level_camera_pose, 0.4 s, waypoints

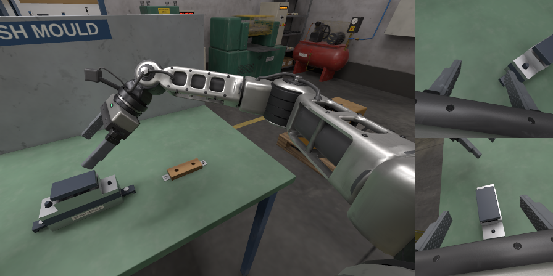R -263 251 317, -69 61 -40, -50 0 87, 110. L -489 315 217, 18 64 75, 97 0 -23, 70. Base. Camera 1318, 0 58 81, 100 0 0
R434563329431561460450500587110 L378579304518564575597500477070 B500500500

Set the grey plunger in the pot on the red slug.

done
